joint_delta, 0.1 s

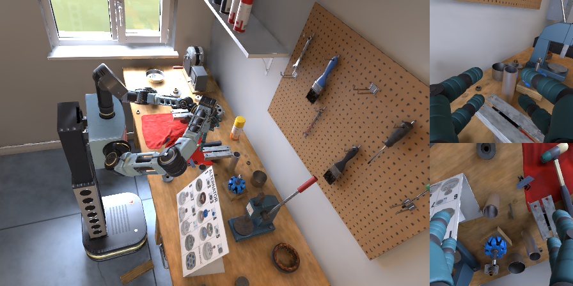R joints 129 37 -100 88 120 -104 -10, 462 -169 328, 0 0 -100, 48 87 0, 112, tips 19 -66 131, 19 66 131, -19 66 131, -19 -66 131. L joints 50 32 -46 96 -105 29 -103, 627 1 233, 59 -79 -14, -79 -61 7, 42, tips 19 29 131, 19 -29 131, -19 -29 131, -19 29 131. Torso joints 730. Base. Camera 48 -983 1281, 36 59 -72, 92 -34 19

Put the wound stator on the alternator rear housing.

R500500500500501500501500t500500500i500500500m500500500r500500500 L505480486494468483486501t500499500i500500500m500500500r500500500
